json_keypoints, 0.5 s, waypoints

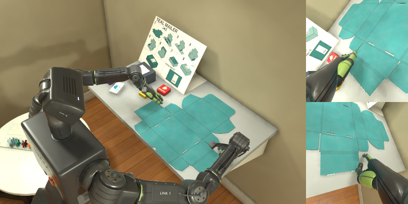R 600 -270 827, -20 -23 -95, 60 74 -30, 0, tips 32 83 87, 27 143 97, 5 40 64, -9 37 58, -21 38 55. L 556 258 839, -30 11 -95, -90 29 32, 28, tips 55 -104 74, 26 -141 101, 4 -153 102, -17 -144 98, -40 -122 87. Base. Camera -168 -710 2047, 45 55 -70, 77 -64 -1
{"right": {"points": [624.5, -242.7, 941.6, 594.0, -277.1, 830.4, 606.0, -262.3, 824.3], "thumb": [31.6, 83.2, 87.3], "index": [26.7, 143.0, 96.5], "middle": [5.5, 39.9, 63.6], "ring": [-9.5, 37.4, 58.2], "little": [-20.9, 37.8, 54.7]}, "left": {"points": [592.1, 245.4, 953.3, 534.5, 265.0, 847.0, 578.0, 251.1, 831.8], "thumb": [55.1, -103.6, 74.3], "index": [26.2, -140.6, 100.6], "middle": [3.8, -152.8, 101.8], "ring": [-17.4, -144.4, 97.6], "little": [-39.6, -121.7, 87.0]}, "base": [0.0, 0.0, 0.000]}

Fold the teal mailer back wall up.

{"right": {"points": [623.0, -243.4, 923.8, 592.7, -277.9, 812.4, 604.8, -263.1, 806.4], "thumb": [32.1, 83.1, 87.5], "index": [26.6, 141.5, 99.4], "middle": [5.5, 39.9, 64.0], "ring": [-9.5, 37.4, 58.7], "little": [-20.3, 38.1, 54.3]}, "left": {"points": [590.6, 245.0, 934.7, 533.3, 264.6, 828.4, 576.6, 250.8, 813.3], "thumb": [55.8, -103.7, 74.7], "index": [26.8, -143.1, 97.3], "middle": [4.3, -152.3, 102.7], "ring": [-17.3, -144.4, 97.5], "little": [-40.3, -123.5, 84.2]}, "base": [-0.2, 0.0, 0.000]}
